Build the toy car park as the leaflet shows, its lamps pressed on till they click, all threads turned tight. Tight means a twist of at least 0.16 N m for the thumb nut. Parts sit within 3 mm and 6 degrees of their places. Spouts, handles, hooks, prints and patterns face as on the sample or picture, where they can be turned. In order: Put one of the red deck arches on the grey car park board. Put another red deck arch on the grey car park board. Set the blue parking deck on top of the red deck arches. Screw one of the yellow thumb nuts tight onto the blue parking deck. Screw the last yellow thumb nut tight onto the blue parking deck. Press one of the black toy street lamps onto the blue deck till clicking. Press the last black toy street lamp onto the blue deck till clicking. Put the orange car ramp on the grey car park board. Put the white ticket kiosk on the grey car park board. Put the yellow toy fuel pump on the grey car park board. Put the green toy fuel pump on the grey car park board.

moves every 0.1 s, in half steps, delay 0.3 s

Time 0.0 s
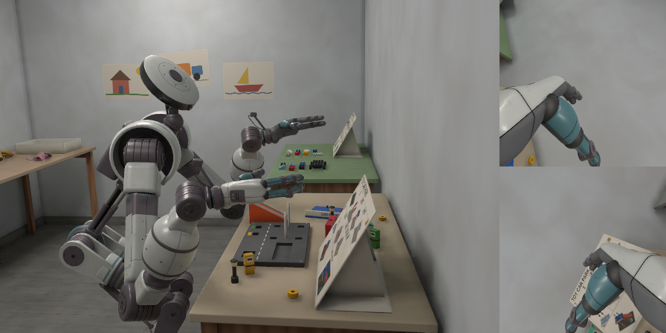C511 R513573586572488568569504428119t521486652i530630654m506630655e404674609 L554554735573483434434506425119t521513652i530370654m506370654e473656816

hold
R500496500e490494493 L500496500e493512476
R498486500e469478482 L498486500e482532429
R498472500e455460473 L498472498e472534394
R498460498e453446473 L496460498e467520384
R498450500e460438472 L498450500e471502384
R500442500e466434468 L500444502e479488383
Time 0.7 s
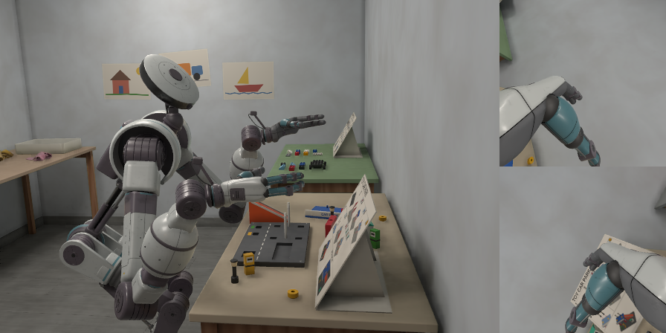C511 R513571586572488568569504428119t521486652i530630654m506630655e401672608 L554552735573483434433506426119t521513652i530370654m506370654e471659811

R500446500500500498500e473440476 L502448500e481478405
R500452500e479444483 L500450498e482472423
R500456500e483450489 L500456500e482470435
R500454500e485448487 L500454502e484468439
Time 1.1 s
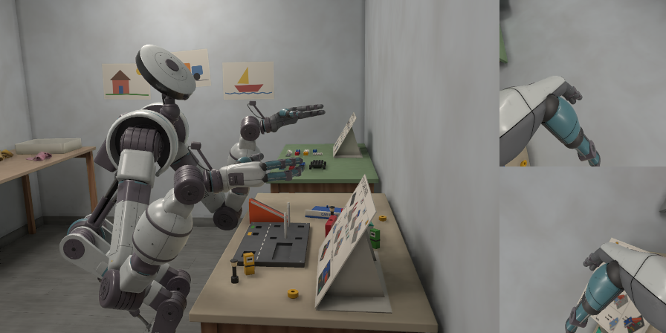C511 R512560586572488569569504428119t521486652i530630654m506630655e393660601 L553541735573483434433506426119t521514652i530370654m506370654e467659787

R500456500e487450489 L500456500500500498500e483466443
R500458500e486452491 L500458498e483466449
R500458500e488452491 L500460500e483464451
R500456500e489450489 L500456500e485458445
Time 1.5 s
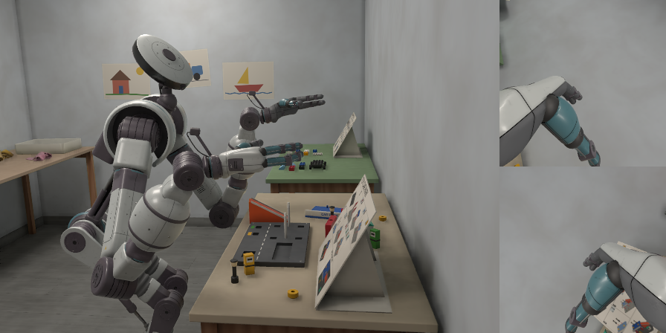C511 R512551586572488569569504428119t521486652i530630654m506630655e389649598 L554531735573483434434506425119t521514652i530370654m506370654e464653774

R500456500e488450491 L500456500e485456445
R500456500e487448489 L500456498e485454443
R500458500e485448489 L500458500e483454441
R500458500e485448489 L500460500e480454439
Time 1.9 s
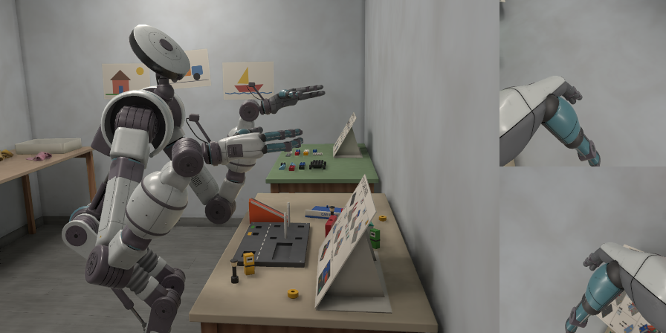C511 R512542586572488569569504428119t521486652i530630654m506630655e387639596 L553522735573482434434507426119t521514652i530370654m506370654e460645763

R500466498e482450493 L500468500e472456438
R500476500500500502500e480454501 L502476500500500502500e463458440
R502490500e478468499 L502492498e467470440
Re484484495 Le481486455
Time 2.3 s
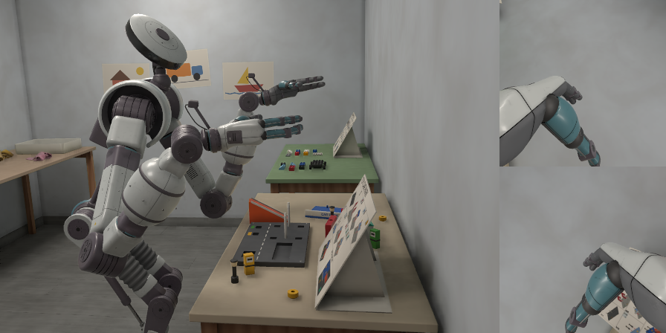C511 R512533586572487569569504428119t521486652i530630654m506630655e384628593 L554514735573482434434507426119t521514652i530370654m506370654e457636752

L502506500
R500496500
hold
hold
